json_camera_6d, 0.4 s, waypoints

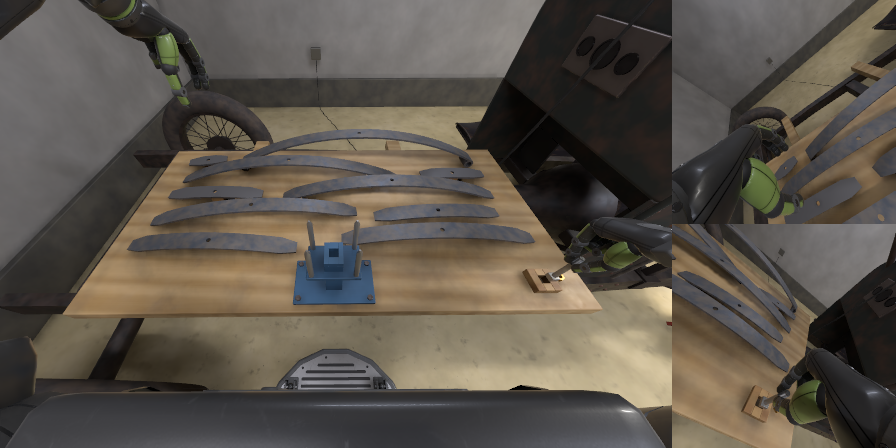R 445 70 416, -1 61 79, 5 -79 61, 0, tips 15 37 124, 16 55 126, 6 45 64, -10 42 57, -22 42 51. L -280 -261 439, 0 62 79, 2 79 -62, 63, tips 15 -8 124, 24 -86 125, 6 -86 125, -10 -40 66, -21 -39 60. Base. Head 0 52. Camera 467, 0 -62 -79
{"right": {"position": [0.445, 0.070, 0.416], "rotation": [-0.999, -0.039, 0.023, 0.045, -0.789, 0.613], "gripper": 0.000, "thumb": [0.015, 0.037, 0.124], "index": [0.016, 0.055, 0.126], "middle": [0.006, 0.045, 0.064], "ring": [-0.010, 0.042, 0.057], "little": [-0.022, 0.042, 0.051]}, "left": {"position": [-0.280, -0.261, 0.439], "rotation": [1.000, -0.011, 0.011, 0.015, 0.787, -0.617], "gripper": 0.063, "thumb": [0.015, -0.008, 0.124], "index": [0.024, -0.086, 0.125], "middle": [0.006, -0.086, 0.125], "ring": [-0.010, -0.040, 0.066], "little": [-0.021, -0.039, 0.060]}, "base": [0.000, 0.000, 0.000], "head": [-0.004, 0.908]}

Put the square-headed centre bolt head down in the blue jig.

{"right": {"position": [0.434, 0.013, 0.349], "rotation": [-0.999, -0.039, 0.023, 0.045, -0.789, 0.613], "gripper": 0.000, "thumb": [0.016, 0.045, 0.122], "index": [0.018, 0.047, 0.123], "middle": [0.006, 0.045, 0.064], "ring": [-0.010, 0.042, 0.057], "little": [-0.022, 0.042, 0.051]}, "left": {"position": [-0.280, -0.262, 0.439], "rotation": [1.000, -0.012, 0.010, 0.015, 0.787, -0.617], "gripper": 0.063, "thumb": [0.015, -0.008, 0.124], "index": [0.023, -0.086, 0.125], "middle": [0.006, -0.086, 0.125], "ring": [-0.010, -0.040, 0.065], "little": [-0.021, -0.039, 0.060]}, "base": [0.000, 0.000, 0.000], "head": [-0.004, 0.908]}
